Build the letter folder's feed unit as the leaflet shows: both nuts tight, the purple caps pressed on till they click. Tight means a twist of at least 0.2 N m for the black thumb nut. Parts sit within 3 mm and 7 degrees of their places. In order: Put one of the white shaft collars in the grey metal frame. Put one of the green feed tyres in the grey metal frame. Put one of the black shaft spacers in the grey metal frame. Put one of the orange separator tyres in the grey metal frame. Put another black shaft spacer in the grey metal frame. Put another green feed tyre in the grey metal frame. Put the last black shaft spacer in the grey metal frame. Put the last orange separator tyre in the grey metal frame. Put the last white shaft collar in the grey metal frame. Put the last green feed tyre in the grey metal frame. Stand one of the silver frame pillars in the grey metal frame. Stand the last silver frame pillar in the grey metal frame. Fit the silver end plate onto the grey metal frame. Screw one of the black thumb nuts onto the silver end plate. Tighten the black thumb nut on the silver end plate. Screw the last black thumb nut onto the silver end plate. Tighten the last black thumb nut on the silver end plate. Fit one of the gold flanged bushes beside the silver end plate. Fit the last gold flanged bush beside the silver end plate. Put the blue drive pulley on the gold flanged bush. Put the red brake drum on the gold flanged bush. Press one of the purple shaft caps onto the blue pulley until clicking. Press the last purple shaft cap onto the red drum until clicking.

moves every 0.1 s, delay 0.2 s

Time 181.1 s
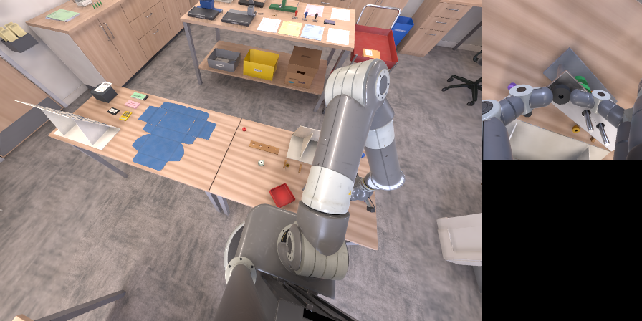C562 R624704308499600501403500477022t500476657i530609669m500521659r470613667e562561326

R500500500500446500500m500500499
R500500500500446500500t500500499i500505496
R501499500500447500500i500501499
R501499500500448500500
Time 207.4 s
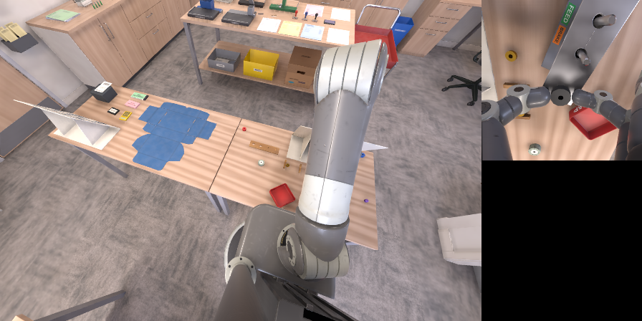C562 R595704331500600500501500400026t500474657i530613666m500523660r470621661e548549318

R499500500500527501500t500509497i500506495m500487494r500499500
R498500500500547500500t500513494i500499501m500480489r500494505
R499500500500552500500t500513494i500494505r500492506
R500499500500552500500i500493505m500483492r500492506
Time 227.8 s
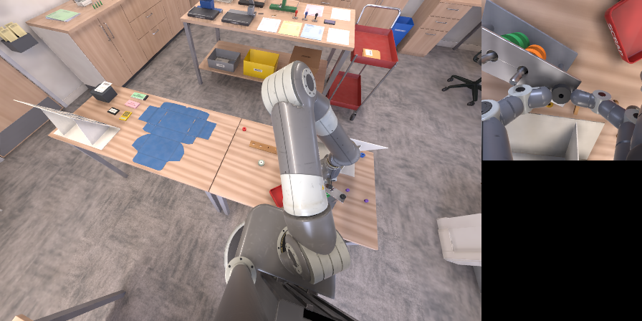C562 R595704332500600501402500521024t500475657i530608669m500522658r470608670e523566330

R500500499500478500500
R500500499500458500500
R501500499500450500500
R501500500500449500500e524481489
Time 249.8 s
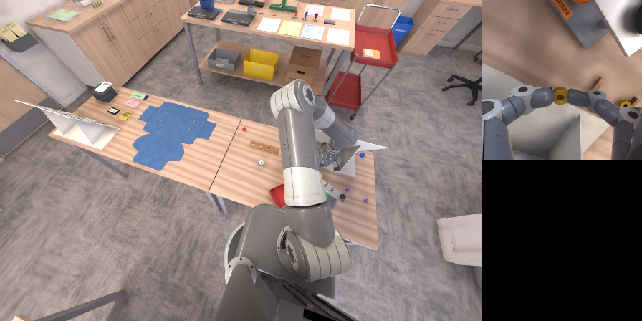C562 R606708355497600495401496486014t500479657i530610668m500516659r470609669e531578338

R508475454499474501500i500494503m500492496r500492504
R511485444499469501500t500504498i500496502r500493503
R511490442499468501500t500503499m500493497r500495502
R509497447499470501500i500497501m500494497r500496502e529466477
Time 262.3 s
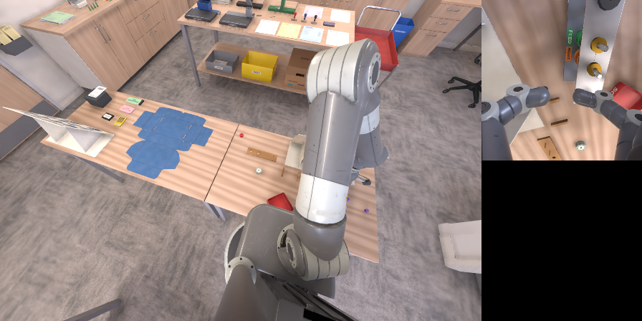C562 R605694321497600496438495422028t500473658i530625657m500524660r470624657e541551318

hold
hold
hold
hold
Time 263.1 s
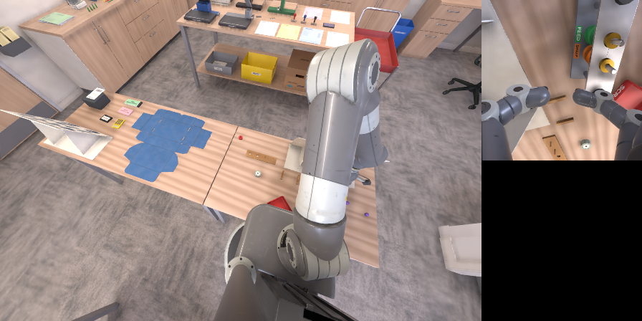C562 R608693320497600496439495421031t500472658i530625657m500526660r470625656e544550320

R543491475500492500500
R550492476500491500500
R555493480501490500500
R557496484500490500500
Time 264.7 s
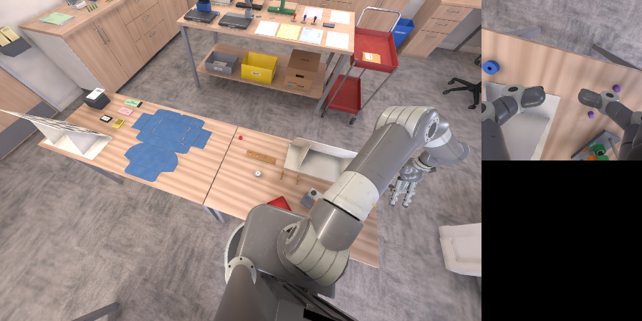C562 R689704333499600496493495400041t500467658i530625657m500531660r470625656e603590320

R501528552501491499500
R495527550501491499500
R490524544502492499500
R490517532502494499500
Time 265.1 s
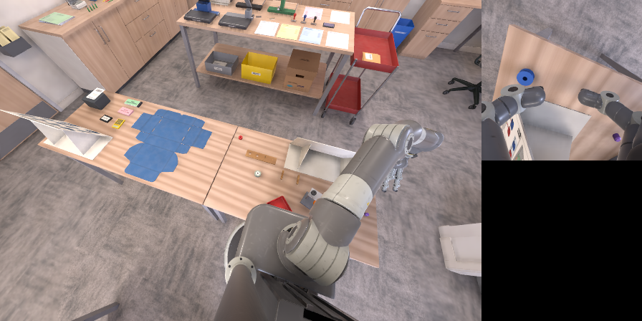C562 R690716355499600496508496400041t500467658i530625657m500531660r470625656e607609322

R493510521
R496505511501498499500
hold
R499499501501500500500
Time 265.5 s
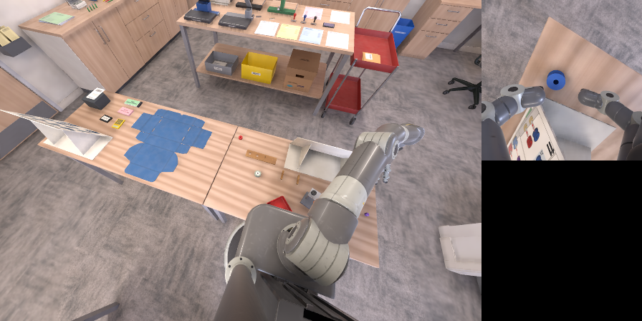C562 R687722364500600497514497401041t500467658i530625657m500531660r470625656e606616323

hold
R500500500
hold
R500506500
R500516501
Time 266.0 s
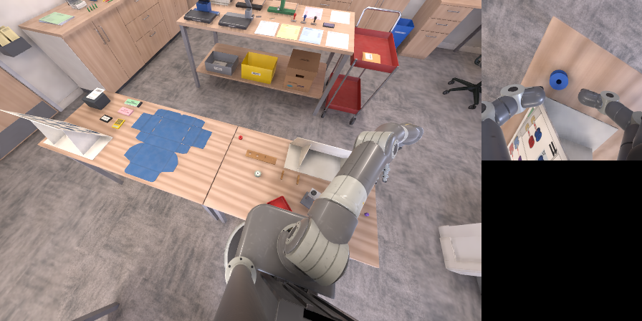C562 R687722365500600497514497401041t500467658i530625657m500531660r470625656e606615323

R500521502
R500519502
R500513501t500507500m500495500
R500508500
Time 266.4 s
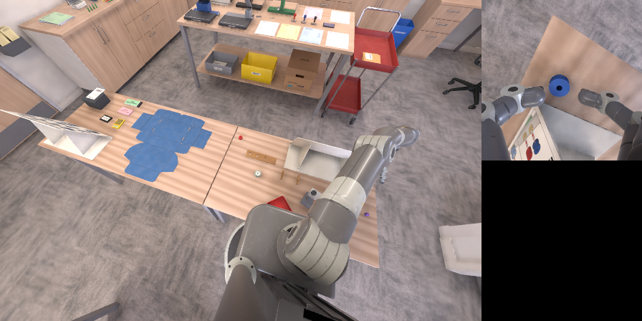C562 R687728365500600497514497401041t500467658i530625657m500531660r470625656e608622322

R500504500m500495500
Rm500495500
Rt500502500m500495500
Rt500502500m500496500
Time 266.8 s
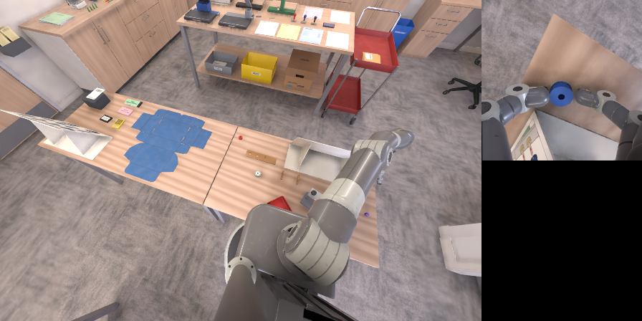C562 R687732365500600497514497401029t500473658i530625657m500526660r470625656e608624321

Rt500500499m500495498r500499501
R501497498500501500500t500507496i500496503m500486493r500494505
R502492495t500512493i500493506m500478487r500493506
R504484491500503500500i500493506r500493506
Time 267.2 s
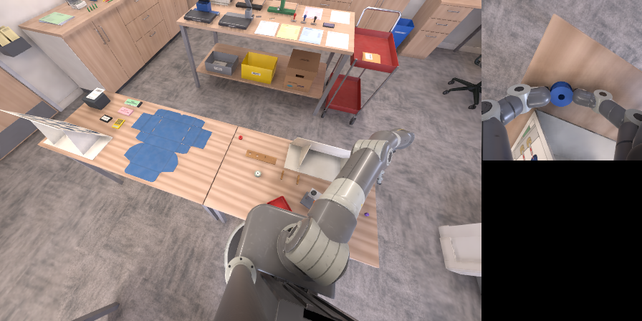C562 R687731365500600497513497401024t500474657i530624658m500521660r470623658e608623321

R506476486500505500500t500513495i500492506m500481491r500492506
R506468479500506500500t500511496i500492506m500482492r500492506
R505460472499507500500t500510496i500492506m500484493r500492506
R502456466499508500500t500509496i500492505m500485493r500492505
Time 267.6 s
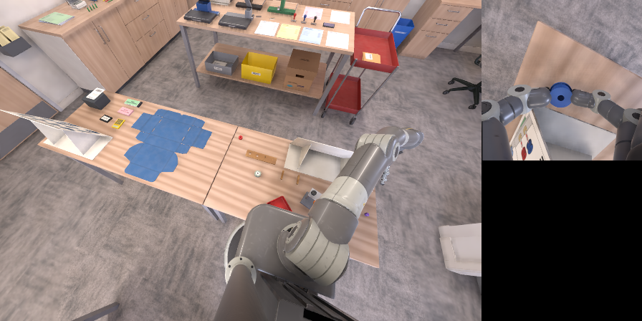C562 R690721359500600498507498400023t500475657i530614666m500521659r470614666e607612322

R498455460499509500500t500507497i500492505m500487494r500492505
R493457456499510501500t500506497m500489495r500494504
R487460454499510501500t500505498i500494503m500490496r500494503
R481465453499510501500r500496502
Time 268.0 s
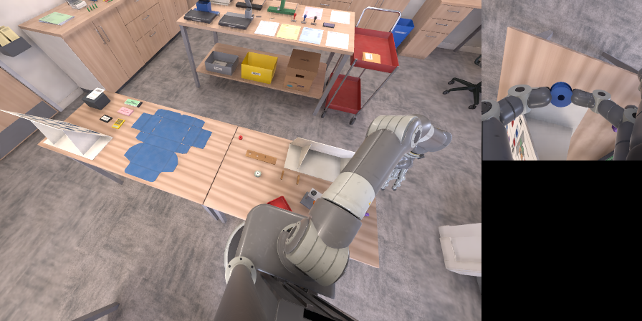C562 R689702342500600498493498400023t500475657i530605672m500521660r470605672e602590321

R475469452499510501500i500495502m500491496
R470474453499510501500t500505498i500495502r500497501
R465479455499510501500i500495502m500492496e474465494
R458485458499509501500r500497501e472468494
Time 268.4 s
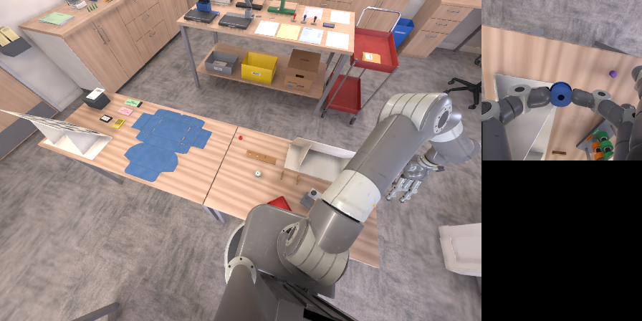C562 R676687319500600499476499403024t500475657i530597675m500521660r470599675e593569317

R453490461498510501500m500492497r500496501e471469492
R450495465498510501500m500491496r500497501e471472492
R447499470499510501500e470475493
R444504476499510501500
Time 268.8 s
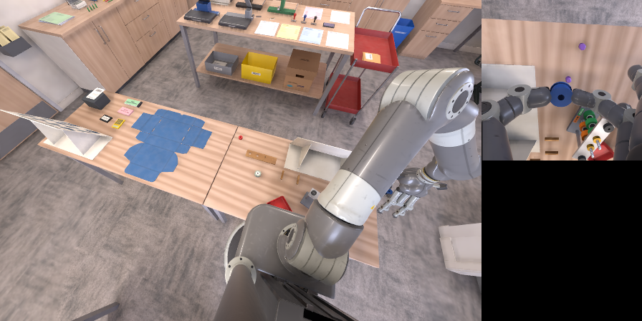C562 R659683304500600498464498407024t500475657i530595676m500522660r470595676e580555313

R441508482499509501500
R440511488499510501500
R441514494499510501500
R444516500499509501500
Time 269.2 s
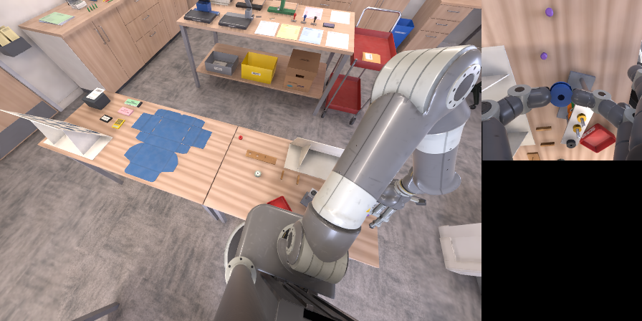C562 R633686295499600499450498414024t500475657i530595676m500522660r470595676e567546310

R449516505499508501500
R459514506499507501500
R472510505500505501500
R484506503
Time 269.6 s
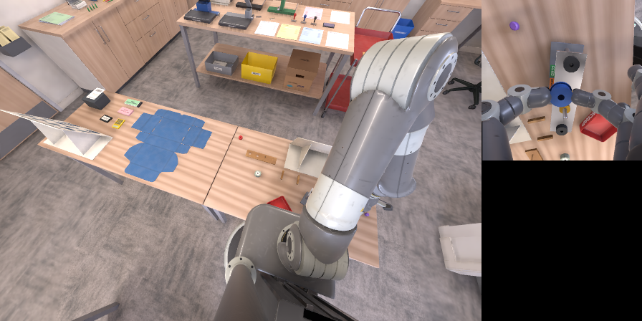C562 R611693296499600498439497421024t500475657i530595676m500522660r470595676e556544311

R494502502500501500500
hold
R500500500500500501500
hold
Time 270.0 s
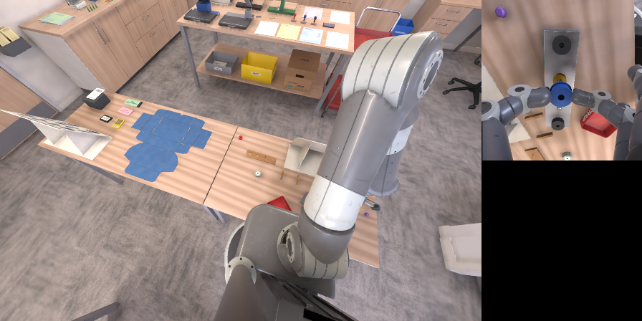C562 R606695298499600498437497422024t500475657i530595676m500522660r470595676e554544311

hold
R500501500
R501503501
R502505501
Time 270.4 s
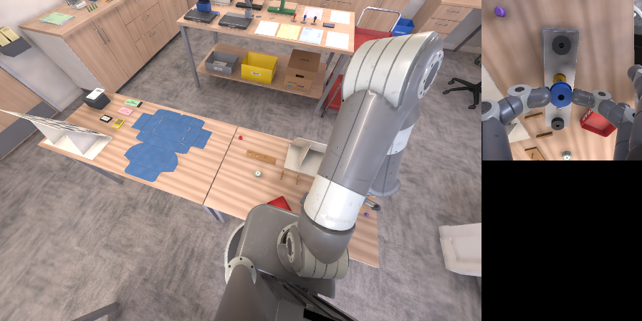C562 R606695297498600498437497422024t500475657i530595676m500522660r470595676e554544311

R501505500
R500505500
R500505500
R500504500
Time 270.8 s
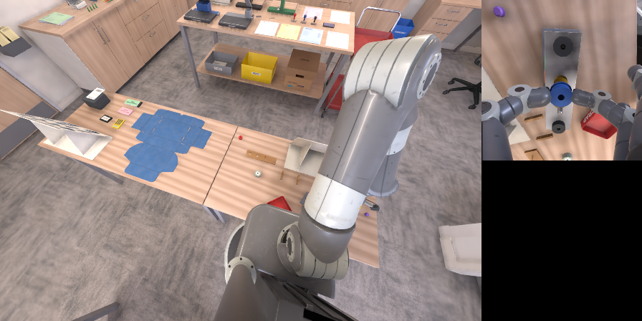C562 R607698298498600498437497422024t500475657i530595676m500522660r470595676e556545313

R500502500
hold
hold
R500506500
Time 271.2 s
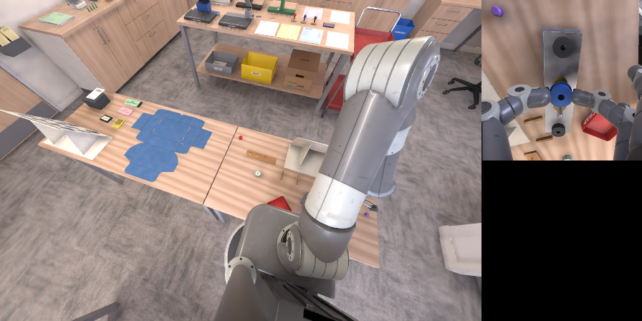C562 R607698298498600498437497422024t500475657i530595676m500522660r470595676e557546313

R500511500t500504499m500493497
R501509500t500501500m500497499
R500504500t500499500m500501500
R500501499t500498500m500502500
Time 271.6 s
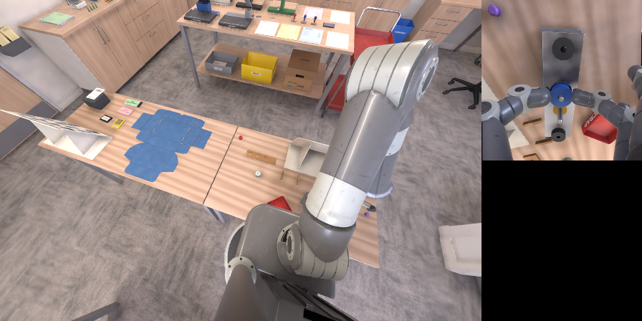C562 R607702298497600498437497422024t500474657i530595676m500522660r470595676e559548315

Rt500497500m500503500
Rt500495500m500504500
Ri500514493m500505500r500514493
Rt500498500i500520489r500517491
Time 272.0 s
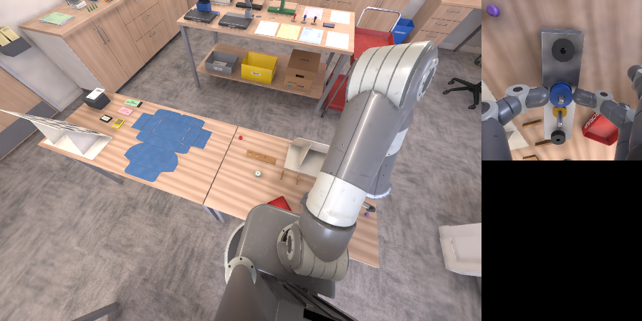C562 R607702297498600498437497422032t500471657i530596676m500526660r470595676e560548315

R500498500i500519488r500517490
R500489500i500515489r500516489
R497479503500499500500t500498501i500511492m500501500r500513490
R485475516500493500500i500507494r500509493e470480481
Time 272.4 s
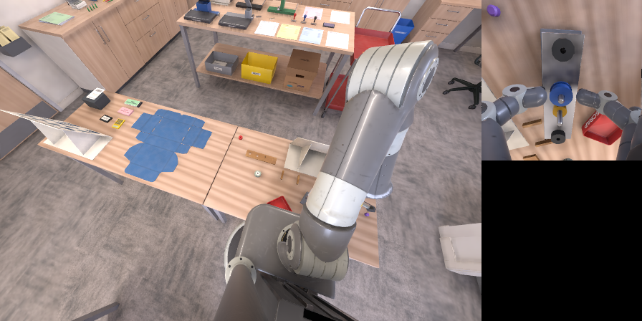C562 R606699297498600498437497422037t500469657i530619662m500529660r470618663e558547314

R472477530500487500500i500503497r500505496e469475472
R463485539499483500500i500502498e471480475
R459494545499480500500e470491489
R457499548500479500500
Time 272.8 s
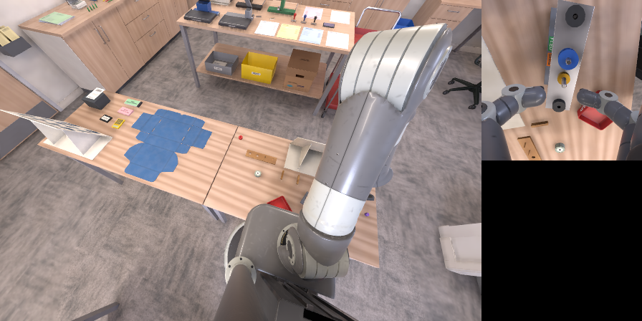C562 R596690309498600498451497413039t500468658i530621661m500530660r470625657e546537304

R457500548500480500500i500504496
R457499547500480500500
R457499547501480501500
R457499547501479501500i500503497
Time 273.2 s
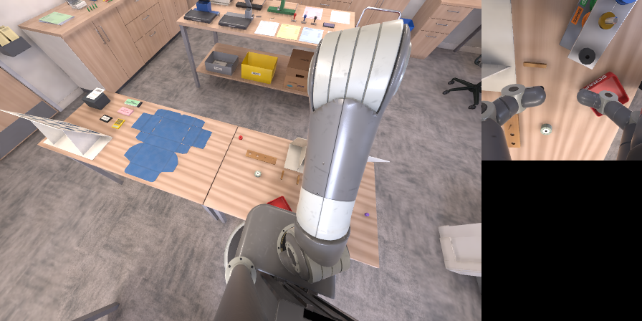C562 R577690330500600496481496402039t500468658i530622660m500530661r470625657e531538304

R457499547501479501500
R457499547501480501500
R457499547501480500500i500503497
R458503546500480500500
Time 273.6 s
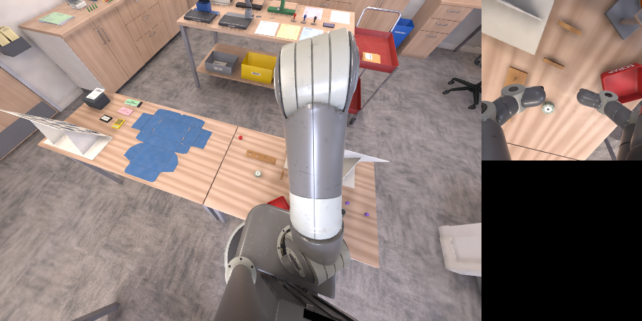C562 R556690353501600497517497401039t500468658i530621660m500530661r470625657e520542306

R458509545500480501500
R459516545501481501500i500503497
R461521544501481501500
R461523543501481501500i500503497
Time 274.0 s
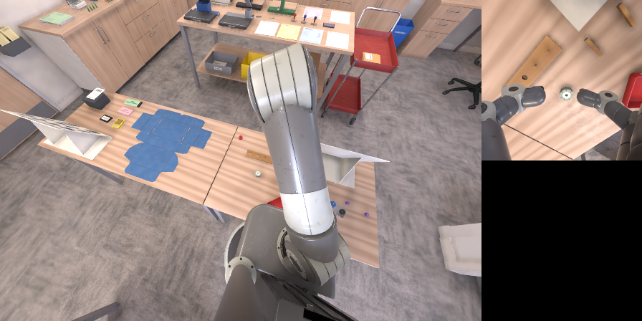C562 R537695374502600496546496411039t500468658i530619662m500530660r470625657e511551313

R461524544501482501500i500503497
R461524544502482500500i500503497
R461524544502481501500i500507494
R461523544501481501500
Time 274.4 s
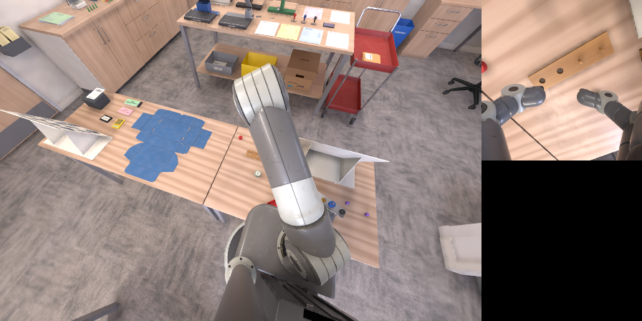C562 R519705393502600497570496428039t500467658i530617663m500530661r470625657e505566323

R462523544501481501500i500508493
R464523541501482501500i500503497
R468521537502484501500
R477515529502489501500
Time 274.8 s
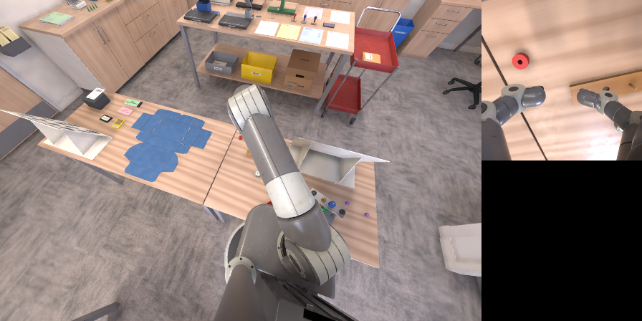C562 R502715411503600497587496451039t500467658i530625657m500530661r470625657e502586332

R485509519501493501500
R493504509501496501500
R499502503
hold
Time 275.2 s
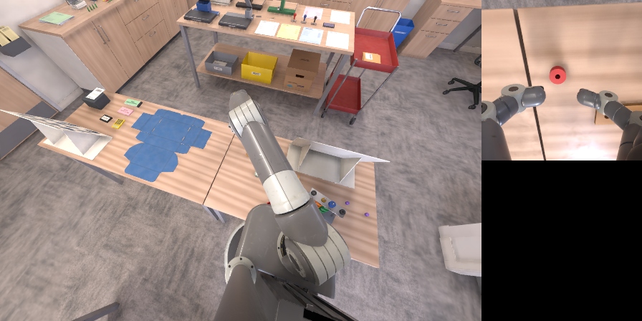C562 R496719418503600498591497460039t500467658i530625657m500530661r470625657e502598336

R501500500501500500500
hold
R500501500
R500511501
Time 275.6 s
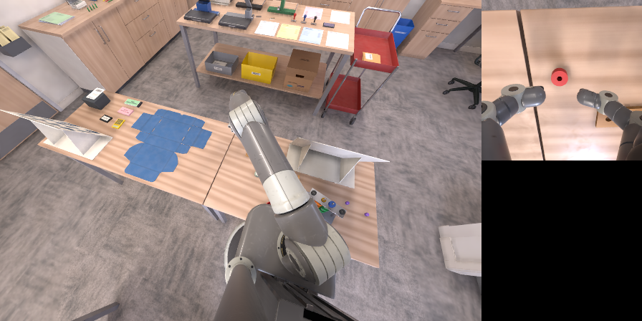C562 R496719418502600499592497460039t500467658i530625657m500530661r470625657e502597336

R500523502
R501527501
R501521501t500504500m500496500
R500513500t500506500m500494500
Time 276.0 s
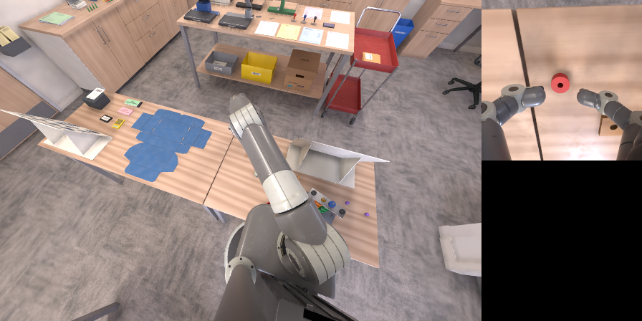C562 R496729419503600498591497460039t500468658i530625657m500530660r470625657e502604337

R500508500
R500504500t500504500m500494500
Rt500503500
hold
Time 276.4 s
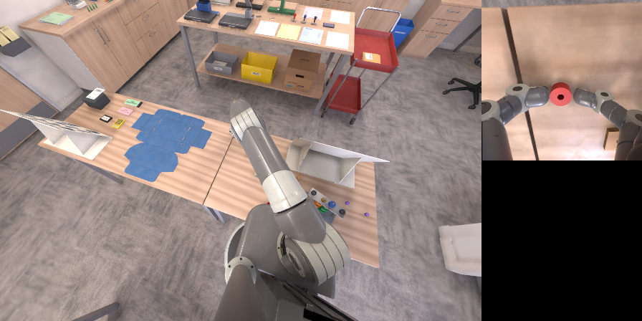C562 R496732419502600499591497460027t500473658i530625657m500523660r470625657e503607338

Rt500500499i500499501m500496498
Rt500507495i500494505m500486492r500497503
R500495500t500512493i500493506m500477487r500493506
R500487499t500513493i500492506r500491508
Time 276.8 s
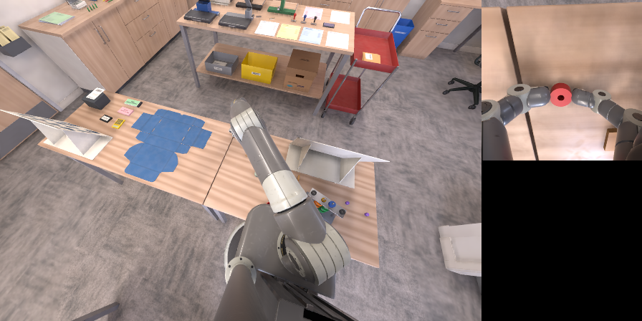C562 R496731419502600499591497460022t500474657i530622659m500520659r470623659e502607338

R504478496500502500500t500510496i500492506m500483493r500492506
R509472491500505500500t500508497i500492506m500486494r500491506
R519472479500509500500t500507498i500492505m500487495r500493505
R529474468500514500500i500492505m500488494
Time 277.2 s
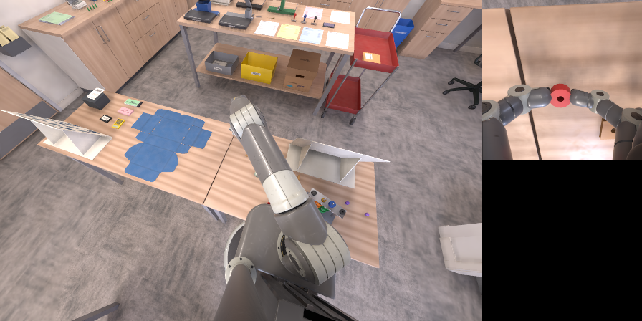C562 R498723417502600499590498456021t500475657i530613666m500519660r470610669e502598336

R535474461499518500500t500506498i500492505m500489495
R537473459499519500500i500492505
R537473458499519499500i500492505
R537473458499519499500t500505498i500493504m500491496
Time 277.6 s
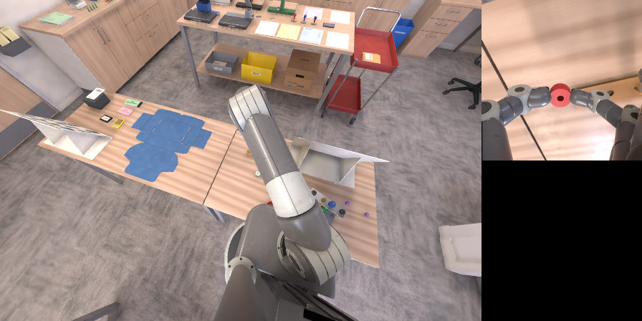C562 R512712401501600499576499435022t500475657i530603672m500519660r470606672e503576328

R537473458499519500500
R538473459498519500500t500504498i500498501m500492496
R539473459498519499500
R538473459499519499500
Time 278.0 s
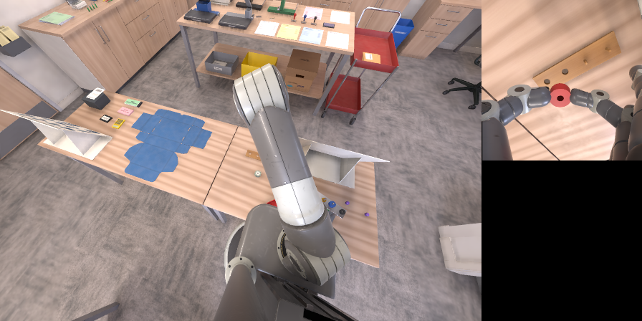C562 R528699382501600499554499416022t500474657i530597676m500520660r470606672e508558318

R537473458499519500500
R538473458498519500500
R538473459498519499500t500505498
R537474459499519499500
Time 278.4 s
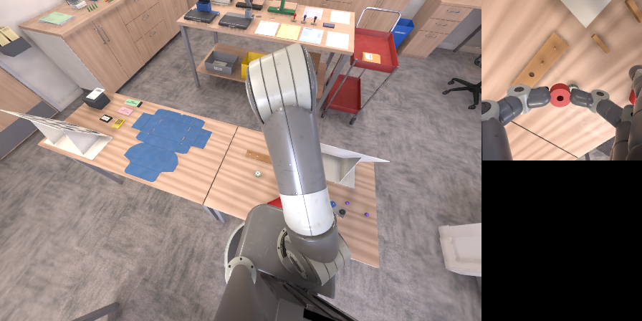C562 R547686361500600498524498403022t500474657i530597676m500520660r470606672e514545307

R538479458499519500500
R540487457499519500500
R541499458498520499500e518490491
R540510457498521499500e519497502
